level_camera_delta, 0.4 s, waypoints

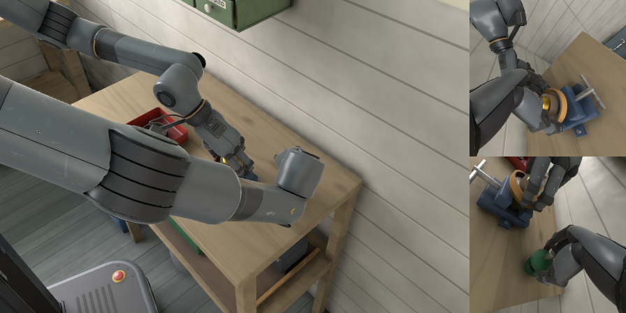R 106 723 592, 28 95 13, -23 -7 97, 41, tips 17 17 123, 26 77 125, 6 72 124, -14 43 56. L -42 700 641, 18 96 22, -76 -1 65, 69, tips 17 -2 124, 27 -88 125, 6 -87 124, -14 -43 56. Base. Camera 788, -3 73 69, 100 4 0

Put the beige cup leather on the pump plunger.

R499499500500500500485t502518496i499487497m500497499r500500500 L499500500500501500505t500503500i500497500m500498500r500500500 B500500500
